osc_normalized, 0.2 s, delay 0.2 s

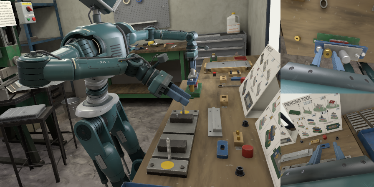R 469 -333 223, 81 1 -59, 1 -100 -1, 38. L 415 450 131, 1 0 -100, -10 -99 0, 31. Base. Camera 579 -1086 502, -32 90 -31, 95 29 -12

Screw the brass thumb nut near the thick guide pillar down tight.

[0.000, 0.000, 0.000, 0.000, 0.000, 0.000, 0.31, 0.000, 0.000, 0.000, -0.003, 0.000, 0.184, 0.26, 0.000, 0.000, 0.000]
